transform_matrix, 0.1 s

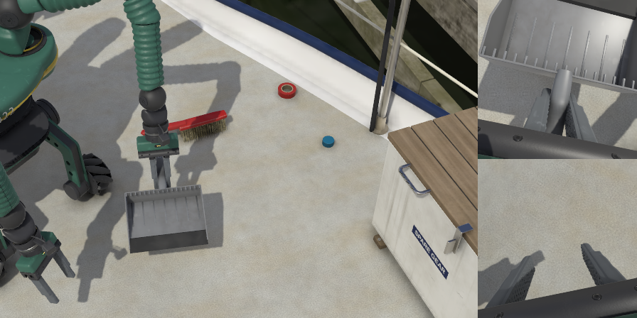R 486 -152 127, 33 9 -94, 27 -96 0, 70. L 469 254 134, 24 -23 -94, -70 -71 -1, 22. Base. Camera 1485 -754 1736, -41 55 -73, 80 60 0
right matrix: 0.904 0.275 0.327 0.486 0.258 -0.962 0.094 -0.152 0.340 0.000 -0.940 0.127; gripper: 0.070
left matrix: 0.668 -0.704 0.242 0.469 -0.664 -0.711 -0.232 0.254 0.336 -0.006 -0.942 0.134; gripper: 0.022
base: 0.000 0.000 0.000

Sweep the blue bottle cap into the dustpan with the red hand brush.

right matrix: 0.904 0.274 0.327 0.486 0.258 -0.962 0.092 -0.152 0.340 0.001 -0.941 0.127
left matrix: 0.666 -0.704 0.247 0.469 -0.662 -0.711 -0.239 0.254 0.344 -0.004 -0.939 0.134; gripper: 0.000
base: -0.001 0.003 0.010
